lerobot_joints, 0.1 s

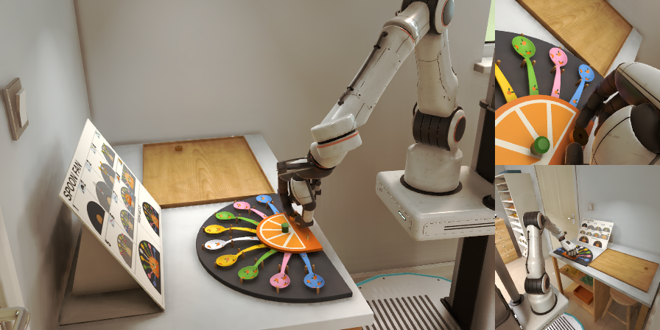R joints -41 20 105 -61 90 104, 506 213 28, 0 0 -100, 25 -97 0, 11, tips 23 42 155, 25 87 157, 9 63 92, -14 58 83, -31 58 75. Torso joints 387. Base. Camera 732 1252 627, -10 -91 -39, -99 12 -2
{"j1.pos": -40.6, "j2.pos": 20.2, "j3.pos": 105.2, "j4.pos": -60.6, "j5.pos": 90.4, "j6.pos": 104.4, "grip.pos": 8, "thumb_x.pos": 23.4, "thumb_y.pos": 42.1, "thumb_z.pos": 154.7, "index_x.pos": 25.2, "index_y.pos": 86.6, "index_z.pos": 157.2, "middle_x.pos": 9.3, "middle_y.pos": 62.7, "middle_z.pos": 92.2, "ring_x.pos": -14.1, "ring_y.pos": 58.0, "ring_z.pos": 83.0, "little_x.pos": -31.0, "little_y.pos": 58.0, "little_z.pos": 75.0, "t1.pos": 387.0, "forward.pos": 0.0, "left.pos": 0.0, "turn_left.pos": 0.0}

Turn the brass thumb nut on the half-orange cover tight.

{"j1.pos": -40.9, "j2.pos": 11.5, "j3.pos": 117.1, "j4.pos": -63.1, "j5.pos": 70.9, "j6.pos": 96.5, "grip.pos": 11, "thumb_x.pos": 23.4, "thumb_y.pos": 39.1, "thumb_z.pos": 154.7, "index_x.pos": 25.2, "index_y.pos": 89.6, "index_z.pos": 157.2, "middle_x.pos": 9.3, "middle_y.pos": 63.3, "middle_z.pos": 91.4, "ring_x.pos": -14.2, "ring_y.pos": 58.1, "ring_z.pos": 83.0, "little_x.pos": -30.6, "little_y.pos": 57.8, "little_z.pos": 75.1, "t1.pos": 387.0, "forward.pos": 0.0, "left.pos": 0.0, "turn_left.pos": 0.0}
